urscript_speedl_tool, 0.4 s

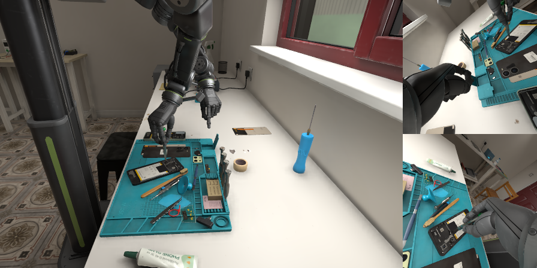R -104 331 600, 0 100 -3, -58 -3 -81, 2, tips 12 32 105, 20 46 106, 5 46 106, -8 34 52, -18 34 47. L 26 338 781, -6 100 -1, -38 -1 92, 0, tips 28 -65 79, 24 -89 104, 5 -33 54, -8 -32 49, -18 -31 46. Base. Camera 1180, 1 45 89, 100 -2 0

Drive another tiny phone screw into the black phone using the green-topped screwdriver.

speedl(in_tool([0.000, -0.001, 0.007, 0.00, 0.00, 0.00]), a=5) # right
rq_move(255) # right
set_thumb([0.000, 0.000, 0.000]) # right
set_index([0.000, 0.000, 0.000]) # right
set_middle([0.000, 0.000, 0.000]) # right
set_ring([0.000, 0.000, 0.000]) # right
set_little([0.000, 0.000, 0.000]) # right
speedl(in_tool([0.000, 0.000, 0.000, 0.00, 0.00, 0.00]), a=5) # left
rq_move(255) # left
set_thumb([0.000, 0.000, 0.000]) # left
set_index([0.000, 0.000, 0.000]) # left
set_middle([0.000, 0.000, 0.000]) # left
set_ring([0.000, 0.000, 0.000]) # left
set_little([0.000, 0.000, 0.000]) # left
set_base([0.000, 0.000, 0.000])
